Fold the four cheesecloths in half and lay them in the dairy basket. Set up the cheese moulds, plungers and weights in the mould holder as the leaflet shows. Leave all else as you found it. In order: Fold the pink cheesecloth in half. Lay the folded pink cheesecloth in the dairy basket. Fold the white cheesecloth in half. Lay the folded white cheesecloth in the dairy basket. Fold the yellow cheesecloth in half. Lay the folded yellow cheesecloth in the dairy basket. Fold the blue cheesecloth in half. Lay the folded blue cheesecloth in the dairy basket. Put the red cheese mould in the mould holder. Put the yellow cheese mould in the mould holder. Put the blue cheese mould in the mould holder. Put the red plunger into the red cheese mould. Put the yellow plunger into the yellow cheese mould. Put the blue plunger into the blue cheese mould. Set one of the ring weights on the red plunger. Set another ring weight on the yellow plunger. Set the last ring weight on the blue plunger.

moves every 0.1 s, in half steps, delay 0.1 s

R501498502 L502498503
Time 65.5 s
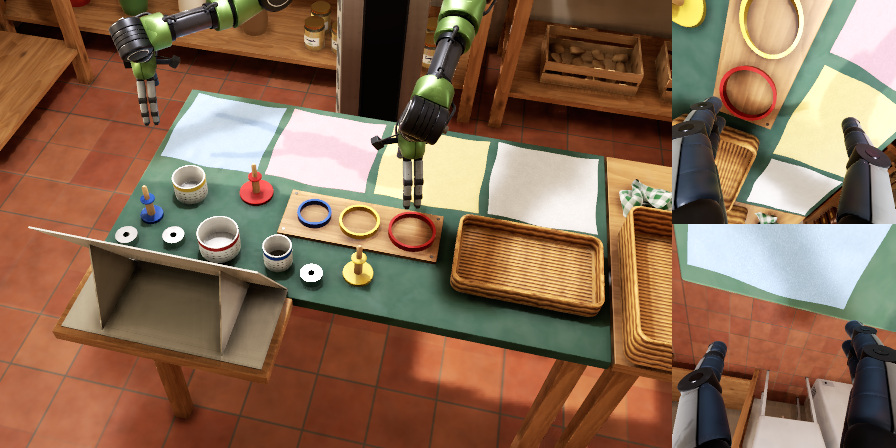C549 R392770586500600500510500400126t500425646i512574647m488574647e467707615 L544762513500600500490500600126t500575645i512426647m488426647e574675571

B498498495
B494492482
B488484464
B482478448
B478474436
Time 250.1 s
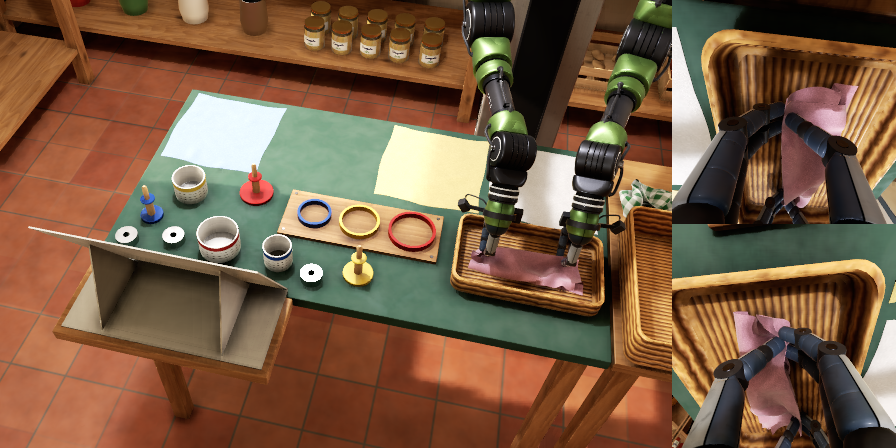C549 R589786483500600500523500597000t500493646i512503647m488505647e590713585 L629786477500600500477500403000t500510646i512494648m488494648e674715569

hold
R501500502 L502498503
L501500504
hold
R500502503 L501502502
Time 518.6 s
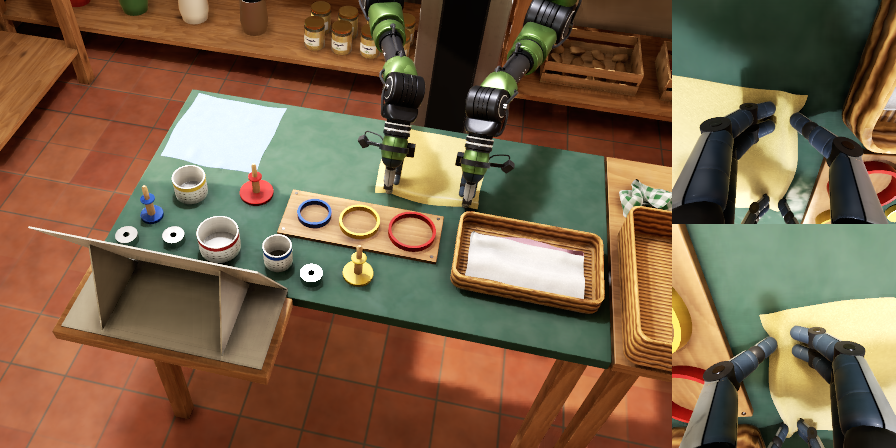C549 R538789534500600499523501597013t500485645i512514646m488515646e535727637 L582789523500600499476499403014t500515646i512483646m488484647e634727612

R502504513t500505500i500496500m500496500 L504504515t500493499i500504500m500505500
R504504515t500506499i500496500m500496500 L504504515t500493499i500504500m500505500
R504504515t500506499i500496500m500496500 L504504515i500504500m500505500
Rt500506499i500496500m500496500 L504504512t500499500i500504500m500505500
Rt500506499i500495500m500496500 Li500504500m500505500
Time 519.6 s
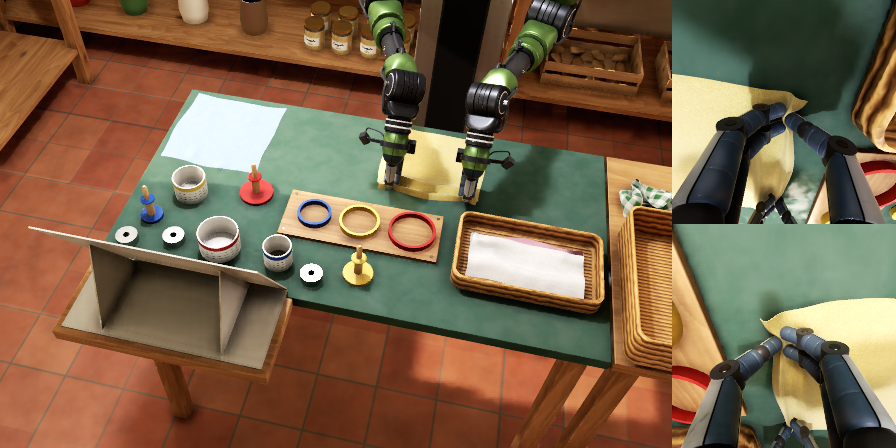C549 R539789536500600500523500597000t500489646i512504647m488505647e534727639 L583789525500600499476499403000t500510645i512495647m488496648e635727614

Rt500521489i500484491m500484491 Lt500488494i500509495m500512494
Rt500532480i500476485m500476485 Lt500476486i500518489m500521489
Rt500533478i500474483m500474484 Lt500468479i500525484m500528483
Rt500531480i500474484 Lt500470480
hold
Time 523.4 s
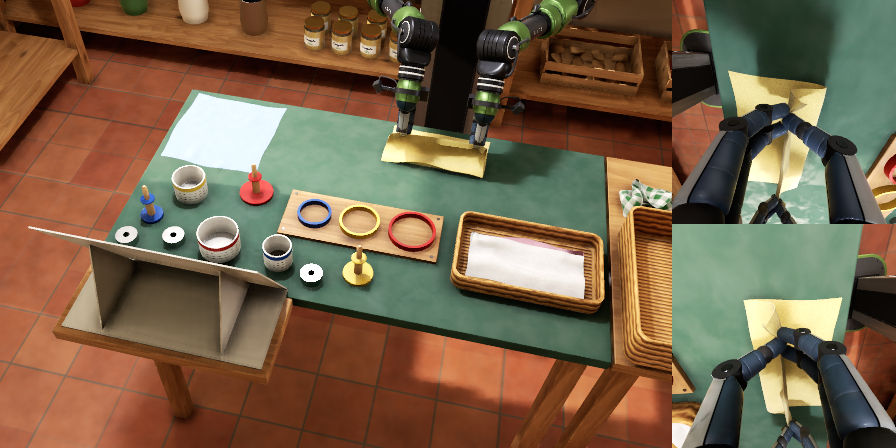C549 R548777568500600500523500597000t500494644i512501646m488503646e528725668 L591777558500600500476500403000t500507644i512497646m488498646e655725638

R509524541 L511524537
R506526538 L511526534
R507528535 L508528531
R507528532 L508528527
R504528529 L508528524
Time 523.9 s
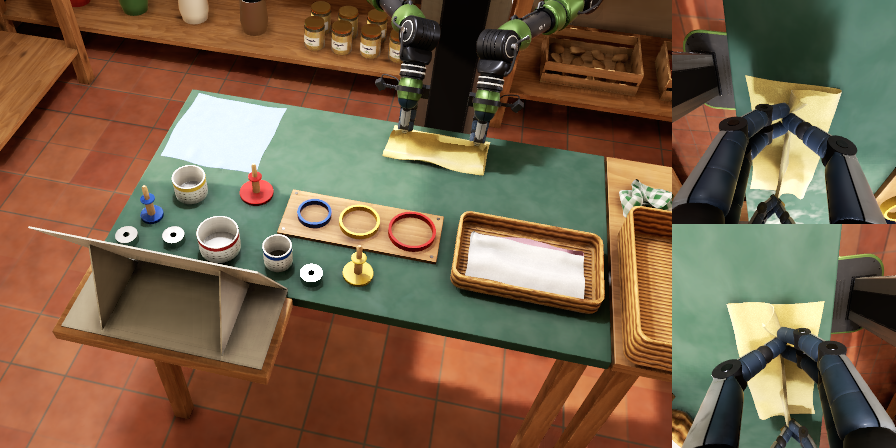C549 R549781575500600500523500597000t500494644i512501646m488502646e524724674 L593781565500600500476500403000t500507644i512497646m488498646e660724641

R504526525 L507526520
hold
R501512512 L504510509
hold
L501502502
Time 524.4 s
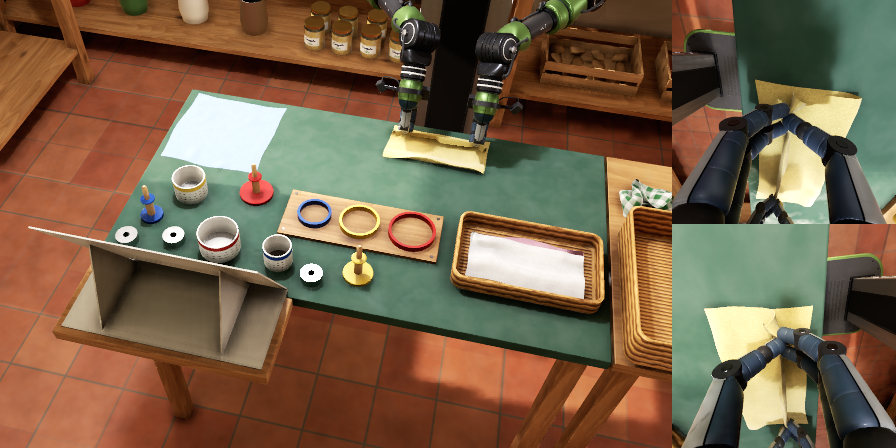C549 R550786580500600500523500597000t500494644i512501646m488502646e522723676 L594786568500600500476500403000t500507644i512497646m488498646e663723642

hold
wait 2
R500498503t500528481i500476485m500476485 L501500502t500472481i500523486
R499498506t500519488i500486491m500486491 L502500503t500481488i500513491m500515490
Rt500499498i500506498m500505498 L504500505t500501498i500495499m500495498
R500500507t500484502i500518501m500519501 L503498508t500515502i500481501m500482500
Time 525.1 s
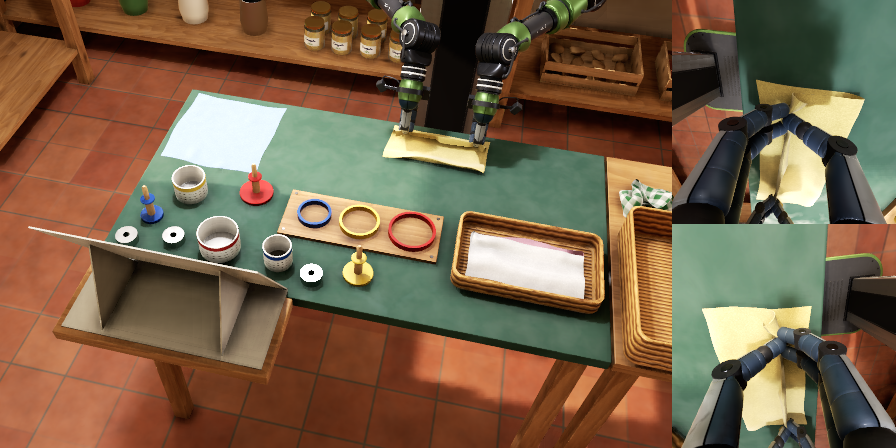C549 R551786580500600500523500597000t500494643i512502646m488503645e522723676 L594786568500600500476500403000t500507643i512497645m488498646e663723642

R502500509t500481502i500522501m500520501 L503498508t500519503i500479502m500479501
R502500509t500483503i500519502m500517502 L502498509m500482502
R503500510t500493501i500509501m500507501 L502500509t500507501i500493501m500491501
R503500510i500502500 L503500510t500501500i500499500m500498500
R502500513t500501500 L501500512
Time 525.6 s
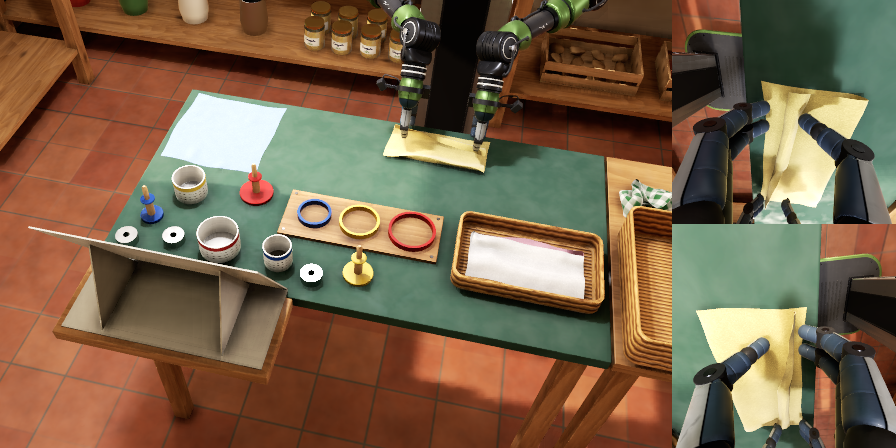C549 R551786581500600500523500597032t500475646i512524647m488524647e521722677 L595786570500600500476500403031t500525646i512476647m488477647e664722643

R502498513 L502498513
R504496515 L504496515
R505494516 L504494519
R504490519 L504490519
R503486518 L503488518
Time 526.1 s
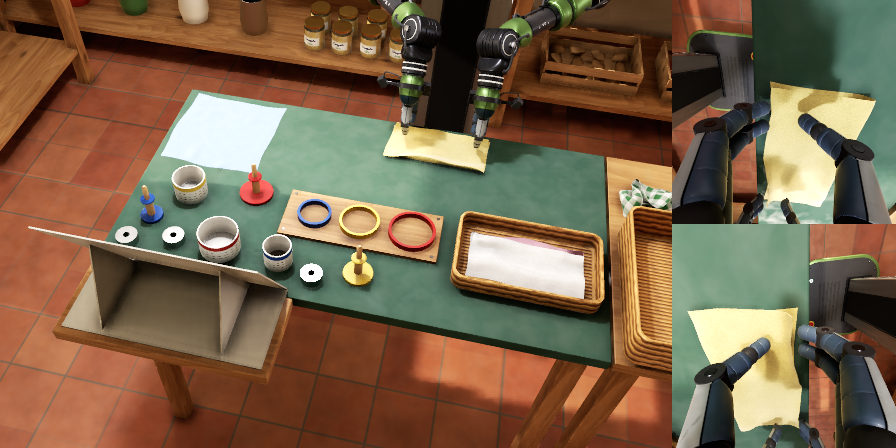C549 R551786584500600500523500597030t500476646i512523647m488523647e519721679 L595785572500600500477500403031t500524646i512477647m488477647e666722643

R503482510 L503482510
R500478500 L500478500
R496472485 L496472485
R494468472 L494468472
R491470462 L491470462
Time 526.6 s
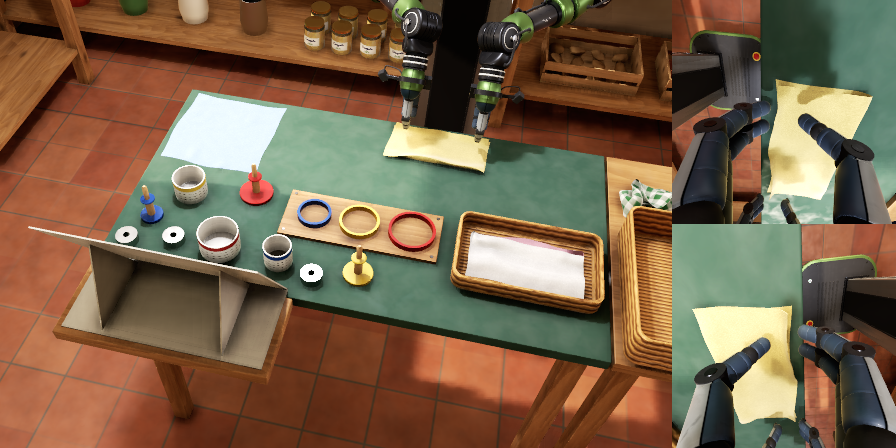C549 R551782585500600500523500597030t500476646i512523647m488523647e518721680 L595782573500600500476500403031t500524646i512477647m488477647e667721644

R490474457 L490474457
R489482453 L489482453
R488490454 L489490456
R488496451 L488496454
R487500452 L489502456
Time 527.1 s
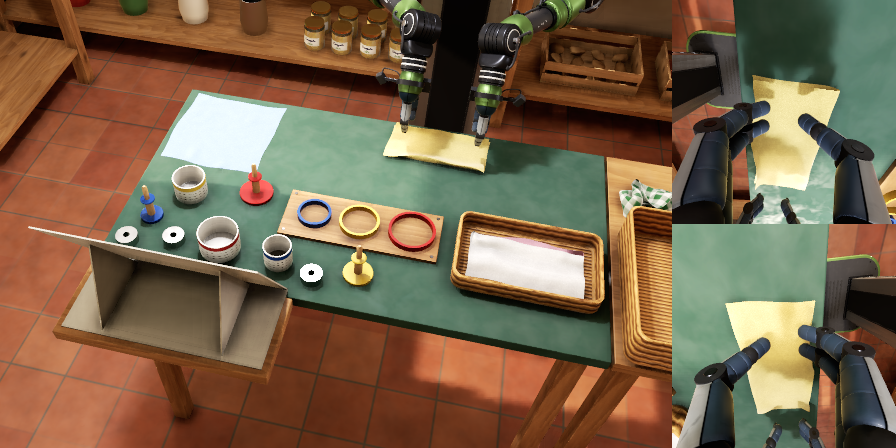C549 R549778576500600500523500597030t500476646i512523647m488523647e524723675 L593778564500600500477500403031t500524646i512477647m488477647e661723642

R487504450 L488504454
R485508451 L488508454
R484512449 L487512452
R485514451 L486514455
R491510464 L490510467
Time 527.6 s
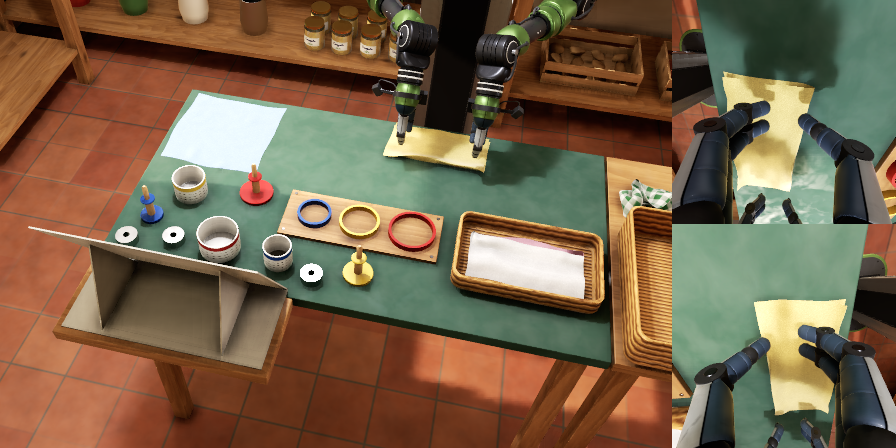C549 R547779567500600500523500597030t500476646i512523647m488523647e528725667 L591779556500600500477500403031t500524646i512477647m488477647e654726637

R496506481
hold
hold
hold
L501500502
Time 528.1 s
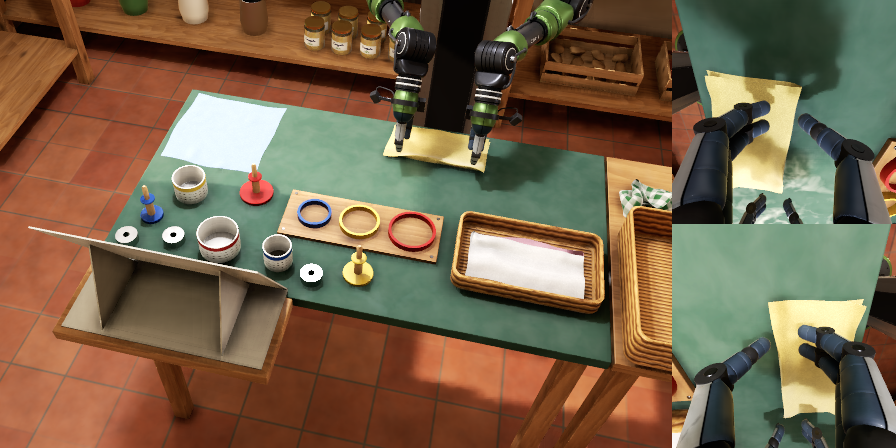C549 R546780562500600500523500597030t500476646i512523647m488523647e530726663 L590780552500600500477500403031t500524646i512477647m488477647e651726634

hold
R498504501 L500504500
R496512501 L498512501
R492520503 L497520502
R492528503 L497528502
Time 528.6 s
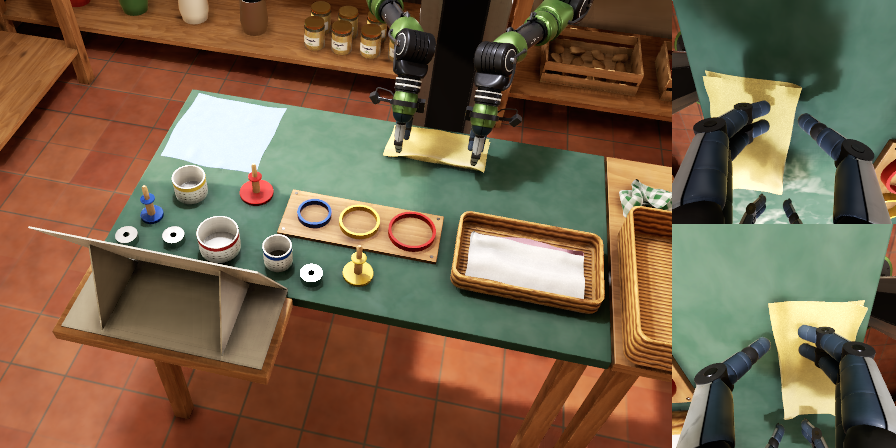C549 R545781562500600500523500597030t500476646i512523647m488523647e530726663 L590781552500600500477500403031t500524646i512477647m488477647e651726634

R494532502 L497532502
R496534501 L498534501
R498530501 L498530501
R498526501 L501526502
R500518503 L501520502
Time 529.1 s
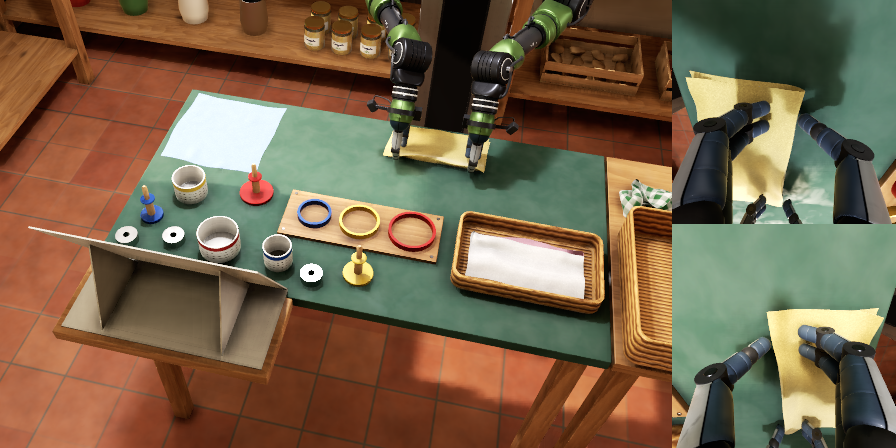C549 R544787562500600500523500597030t500476646i512523647m488523647e530726664 L589787552500600500477500403031t500524646i512477647m488477647e650726634

R500512503
hold
hold
hold
R500502503t500504500i500497500m500496500 L501504504t500496500i500504500m500504500
R502502506t500505500i500496500m500495500 L502504506t500495500
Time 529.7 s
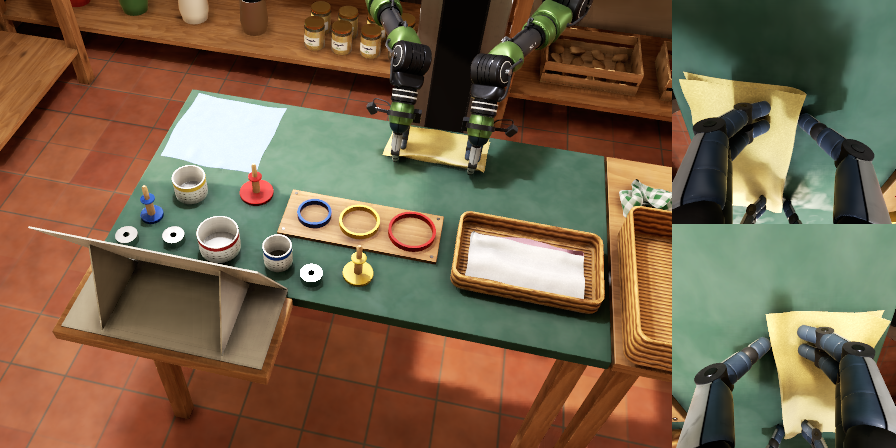C549 R544789563500600500523500597030t500476646i512523646m488523646e530726664 L589789552500600500476500403030t500524646i512477646m488477646e650726633

R503502508t500505500 L502502509t500495500i500504500m500504500
R502502509t500505500i500496500m500495500 L502502509t500495500i500504500m500504500
R502502509t500505500i500496500m500495500 L502502509t500495500i500504501m500504501
R502502509t500505500i500496501 L502502509t500495500i500504501m500504501
R502502509t500505500i500496501m500495500 L503502510t500495500i500504500m500505500
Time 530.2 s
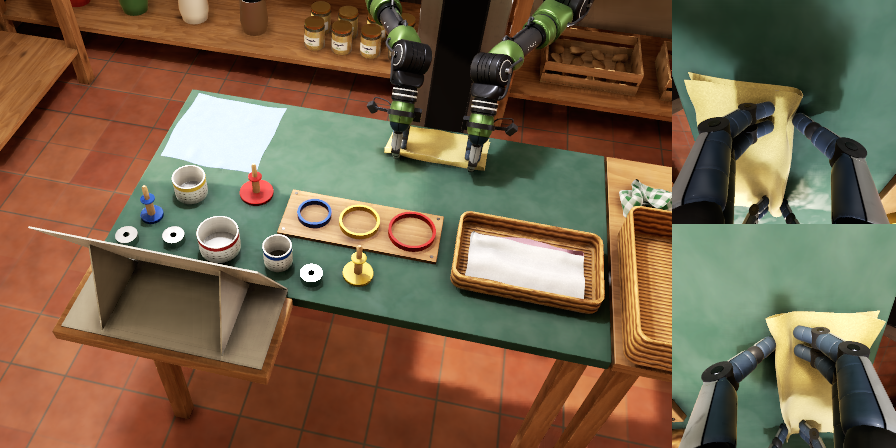C549 R544789564500600500523500597017t500483646i512518646m488517646e530726665 L590789553500600500477500403018t500517646i512482646m488482646e651726634

R502502509t500505500i500496500m500495500 L503504510t500494500i500505500m500506500
R503504510t500505500i500495500m500495500 L503504510t500494500i500505500m500506500
R503504510t500506500i500495500m500495500 L503504510t500493499i500505500m500505500
R503504510t500506499i500495500m500495500 L504504512t500492499i500505500m500506500
R503504510t500507499i500495500m500495500 L504504512t500492499i500505500m500506500
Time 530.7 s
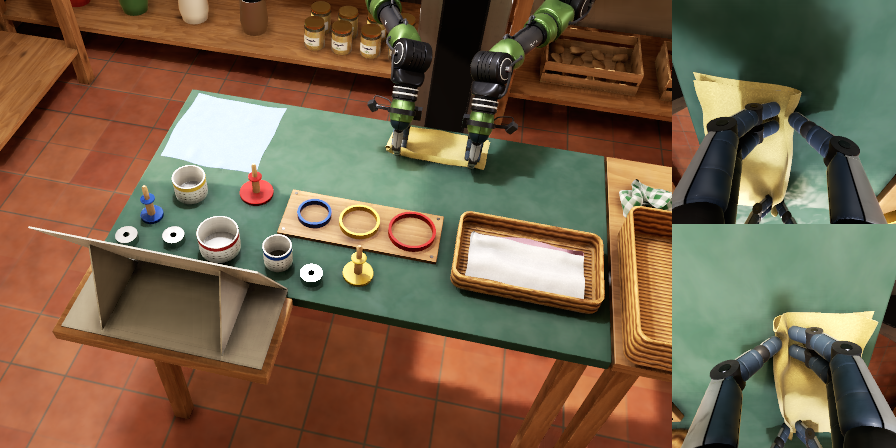C549 R545789565500600500523500597005t500489646i512512646m488511647e529726666 L590789554500600499476499403008t500513647i512488647m488489647e652726635

R503504510t500507499i500495500m500495500 Lt500497499i500505500m500506500
Rt500507499i500495500m500494500 Li500505500m500507500
Rt500503499i500495500m500494500 Li500506500m500507499
Ri500494500m500493499 Li500506500m500504499
Ri500493499m500497499 Lt500495498i500504499
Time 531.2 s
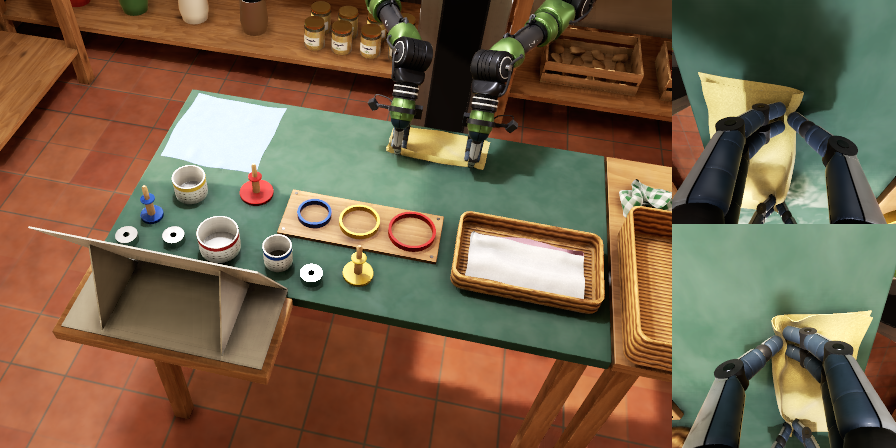C549 R545789566500600499523501597000t500490648i512507647m488508648e529726667 L590789555500600499476499403002t500512647i512493647m488495648e653726636

Rt500512495i500494497m500492496 Lt500482492i500510495m500512494
Rt500525487i500485492m500483491 L502506503t500471484i500519489m500521489
Rt500536478i500477486m500474485 Lt500464476i500525484m500527483
Rt500538474i500475484m500472483 Lt500467478i500524485m500525485
Rt500536475 Li500522486
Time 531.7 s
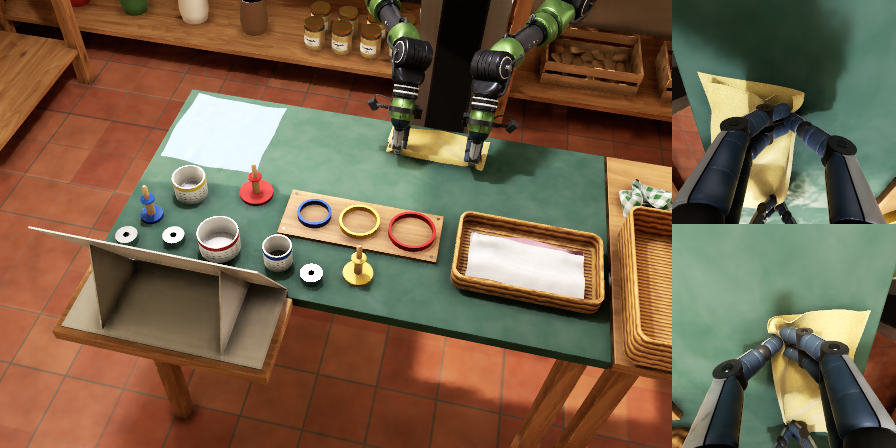C549 R545789566500600499523501597000t500491647i512504647m488505647e529726667 L590789555499600499476499403000t500508645i512499645m488500646e653726636

hold
R499504506t500535476
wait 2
R499494506 L504494505
R499484506 L504484505
R498472501 L504472502
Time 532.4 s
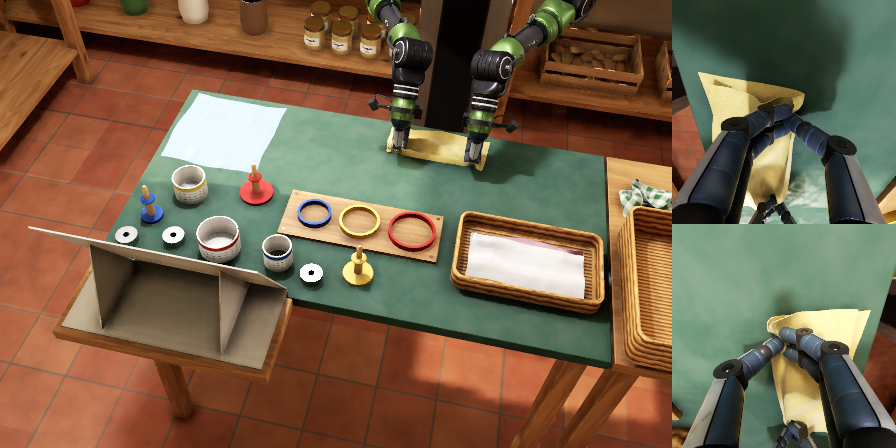C549 R545789566500600500523500597000t500492646i512503646m488505647e529726667 L590789555499600499477499403000t500508645i512500645m488501645e653726636

R499462498m500475485 L502464499m500522486
R498456494 L500458493t500470480
R497454492 L500454490
R496452488 L499452488
R496454488 L498454487
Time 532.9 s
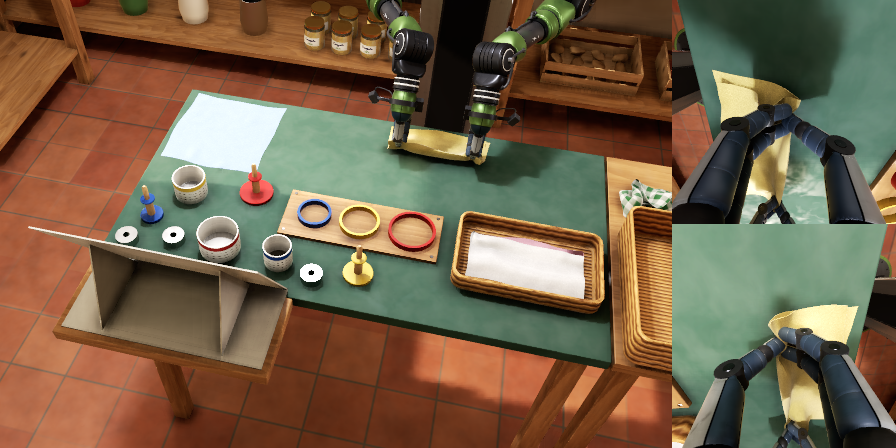C549 R545782565500600500523500597000t500493645i512503646m488503646e529726667 L590782555500600500476500403000t500506644i512500645m488501645e652726636

R497466490 L498466491
hold
L502492499
hold
hold
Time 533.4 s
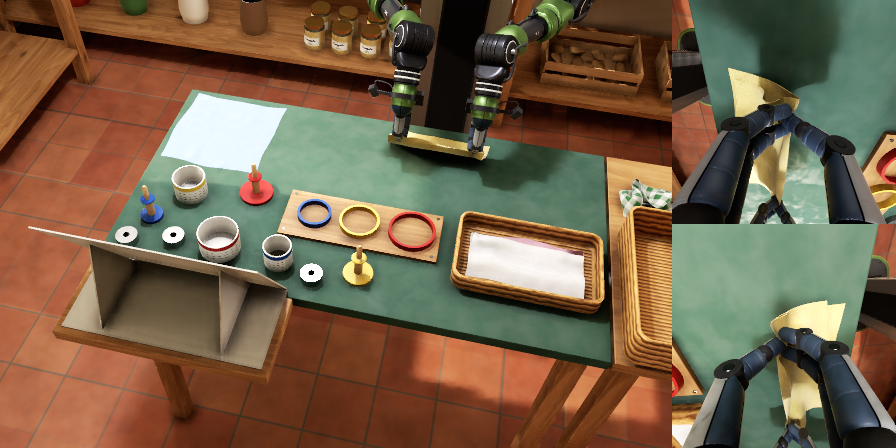C549 R545776563500600500523500597000t500493645i512503646m488503646e530726665 L589776553500600500477500403000t500506644i512500645m488501645e651726634

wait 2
R498486494 L498486494
R495472486 L496472485
R493458478 L495458476
R493452470 L496452471
R492450466498500501500 L493452465
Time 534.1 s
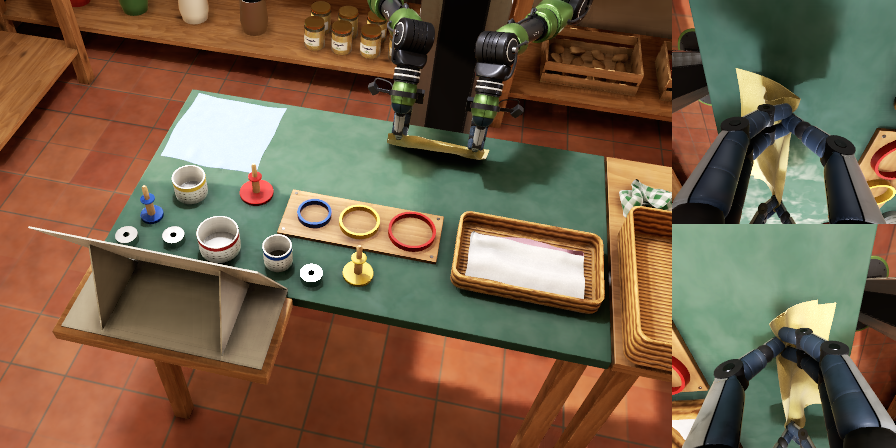C549 R544773562500600500523500597000t500493645i512503646m488503646e530726663 L589773551500600500476500403000t500506644i512500645m488501645e649727633

R491452462 L491452462
R489454458 L491454459497500500500
R487458457497500500500 L490458457
R488462454 L491462454
R489466453 L489466453
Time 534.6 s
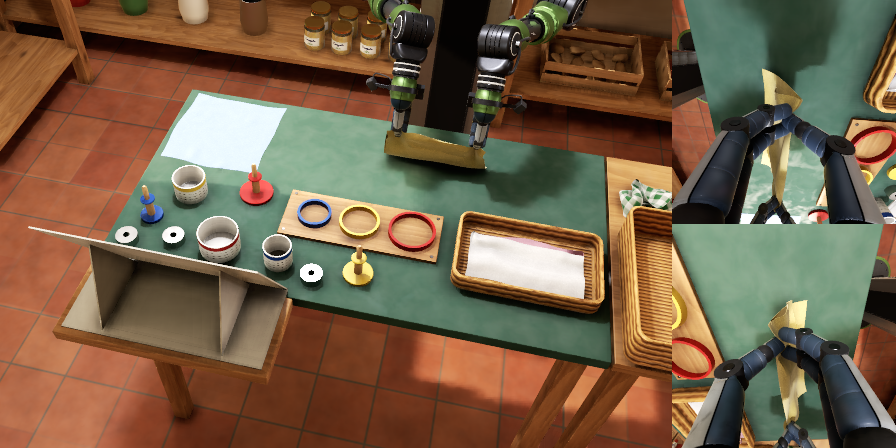C549 R542764554499600499523501597000t500493645i512503646m488503646e532727655 L587764543500600499476499403000t500506644i512500645m488501645e644727627

R488470451498500501500 L490470450498500501500
R488474451 L490474450
R488478454498500501500 L489480453496498501500
R489482458 L490484457
R493490470 L493490470
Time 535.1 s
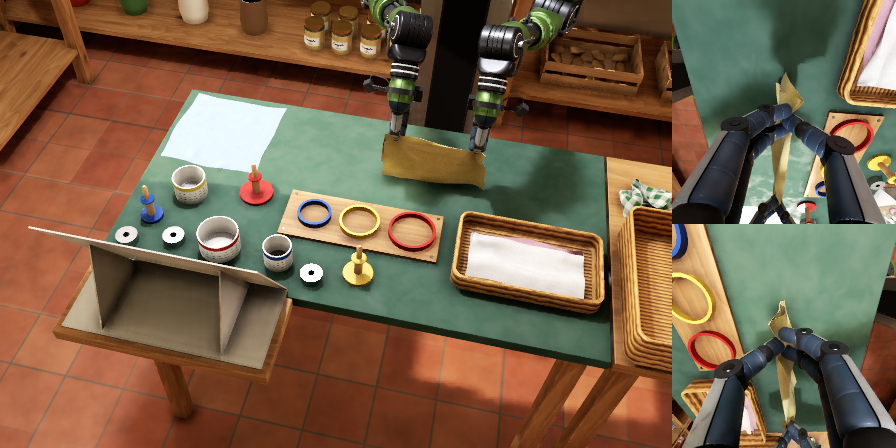C549 R540759545499600498523502597000t500493645i512503646m488503646e534727645 L585759534499600499477498403000t500506644i512500645m488501645e638727619

R495494484
L501496494500500500500
hold
hold
hold
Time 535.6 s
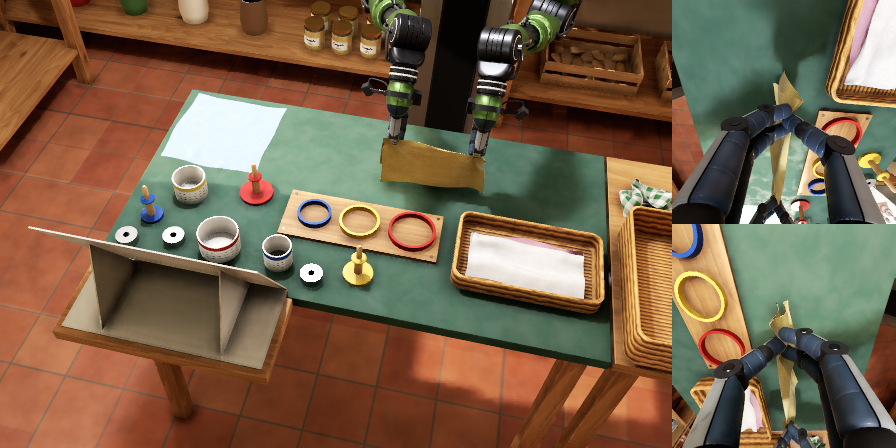C549 R539757540499600498523502597000t500493645i512503646m488503646e534727641 L584757529499600497477497403000t500506644i512500645m488501645e636727616

L501500502
hold
hold
R500498503
hold
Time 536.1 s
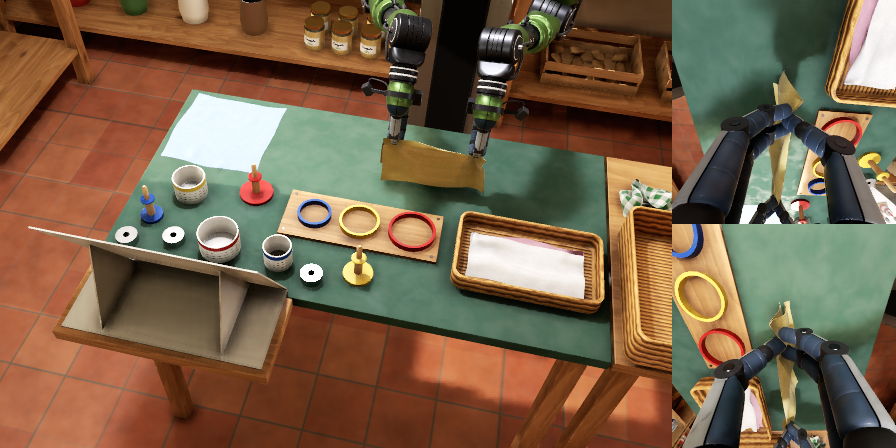C549 R539757540499600498523502597000t500493645i512503646m488503646e534727641 L584757529499600497477497403000t500506644i512500645m488501645e636727616

hold
hold
hold
hold
hold
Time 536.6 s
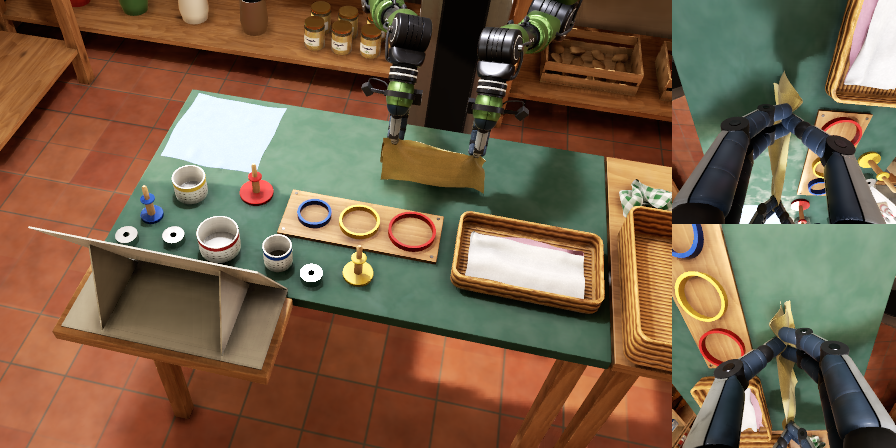C549 R539757540499600498523502597000t500493645i512503646m488503646e534727641 L584757529499600497477497403000t500506644i512500645m488501645e636727616

hold
B500504500
B500514500
B500528500
R507498500498500501500 B499540499
B499551499
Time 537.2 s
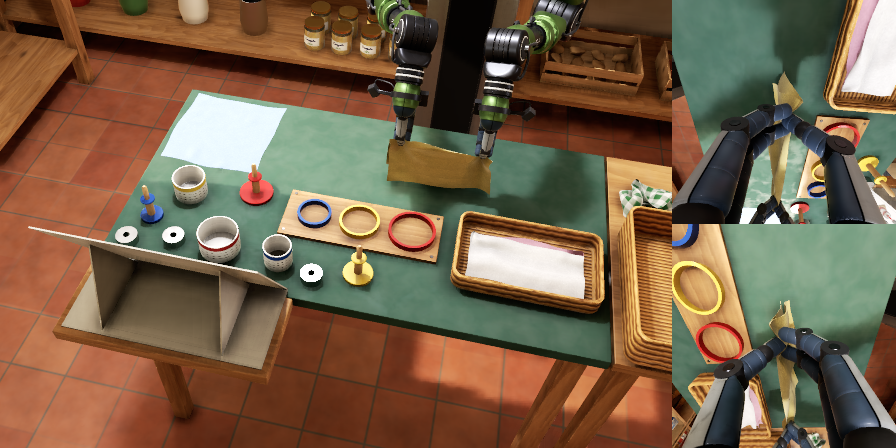C549 R545757539500600498523502597000t500493645i512503646m488503646e539727639 L590757528500600497477497403000t500506644i512500645m488501645e641727615

B499559499
B500563500
B500563500
B500561499
B499557499
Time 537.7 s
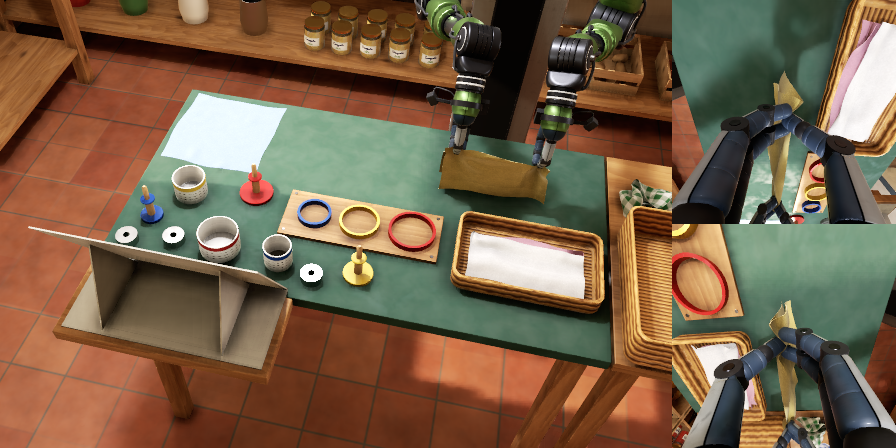C549 R576757531499600497523503597000t500493645i512503646m488503646e568727633 L621757521499600497477497403000t500506644i512500645m488501645e670727608

B499549499
B499538500
B500526500
B500513500
hold
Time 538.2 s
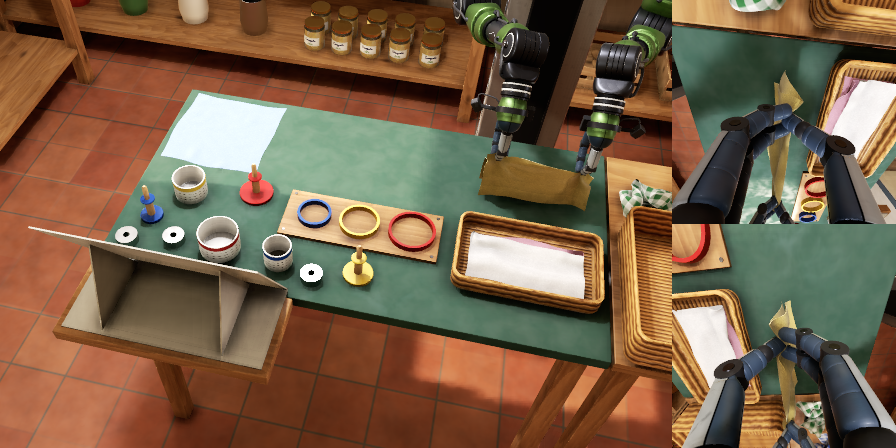C549 R597757527499600497523503597000t500493645i512503646m488503646e591727628 L642757516498600497477497403000t500506644i512500645m488501645e692727603

hold
hold
hold
R507498502
hold
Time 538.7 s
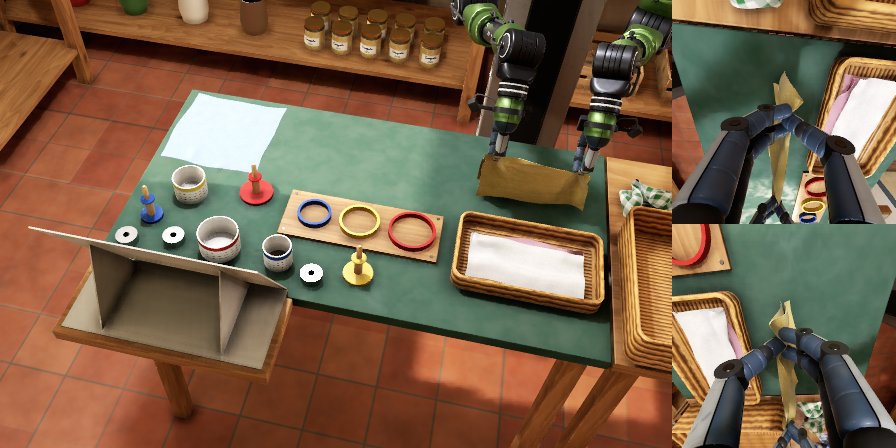C549 R595757527499600497523503597000t500493645i512503646m488503646e591727628 L640757516499600497477497403000t500506644i512500645m488501645e693727602

hold
hold
hold
hold
R498500494 L499500496
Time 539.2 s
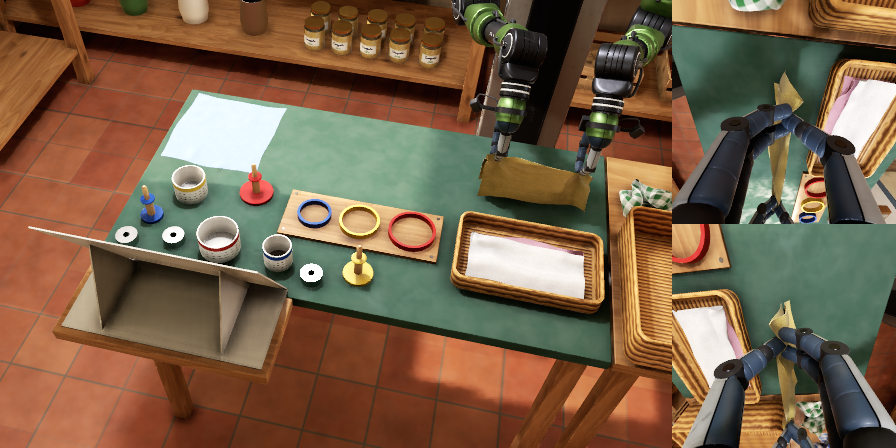C549 R596757527499600497523503597000t500493645i512503646m488503646e591727628 L640757516499600497477497403000t500506644i512500645m488501645e693727602

R499500486 L499500486
R498502477 L498502477
R495504474 L497504472
R493506470 L494506469
R493508468 L493506468
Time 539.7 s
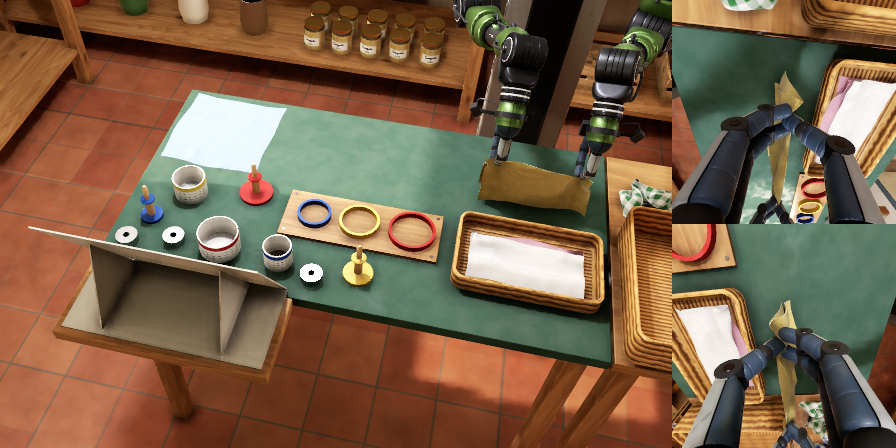C549 R595758523499600497523503597000t500493645i512503646m488503646e592727625 L640758513499600498477497403000t500506644i512500645m488501645e691727600

R492508463 L493508465
R492510463 L493508465
R490508460 L493510460
R490510460 L491510459
R490512457 L490512457
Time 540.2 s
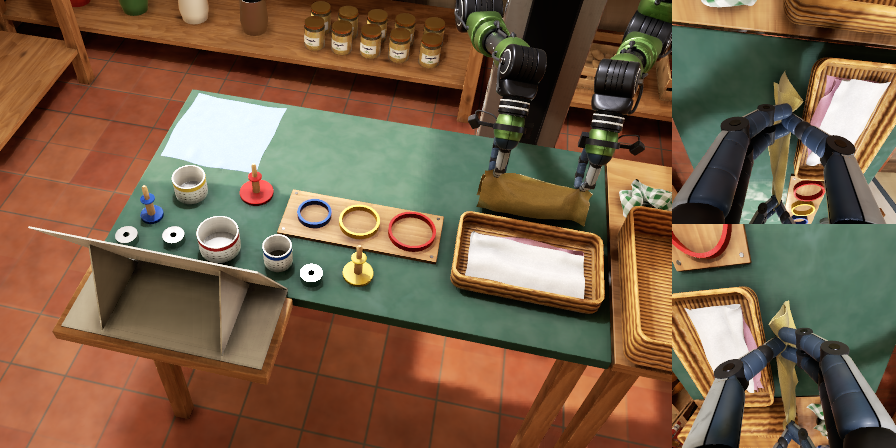C549 R593760516499600497523503597000t500493645i512503646m488503646e592726619 L638760505499600498477498403000t500506644i512500645m488501645e688726595

R489514456 L492514456
R489516453 L491516454497500500500
R488518454 L491518454
R489518453497500500500 L489520453
R488520454 L489520453
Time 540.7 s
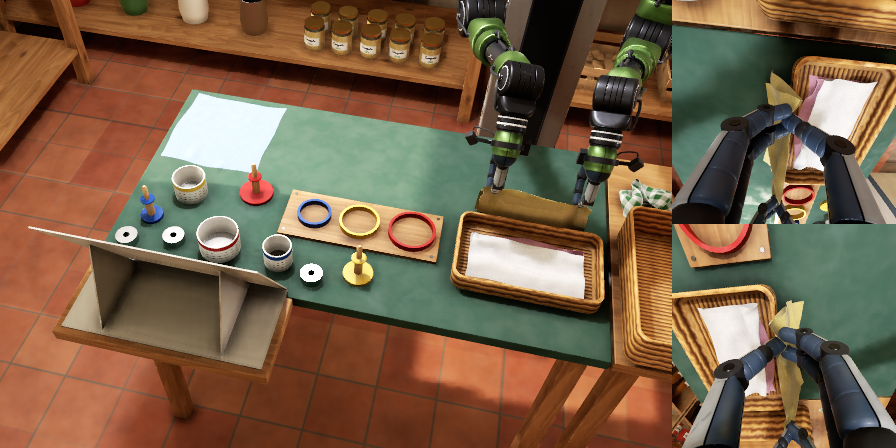C549 R591763507499600497523503597000t500493645i512503646m488503646e592724611 L636763496499600497477497403000t500506644i512500645m488501645e685724588

R487520452 L488520451
R487522452 L489522453
R488520451 L489520453497500500500
R489520453497500502500 L489522453
R488520454 L489520453496500501500
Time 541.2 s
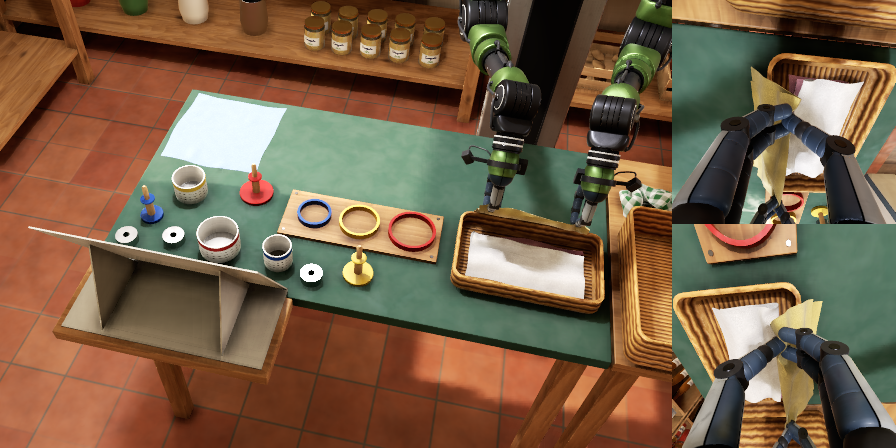C549 R589767497499600497523503597000t500493645i512503646m488503646e591722603 L634767486500600497477497403000t500506644i512500645m488501645e681722581

R488520454 L491522454
R487522457497500500500 L490522457
R489522458 L490522457
R490524460 L491524462
R489524463 L492522463
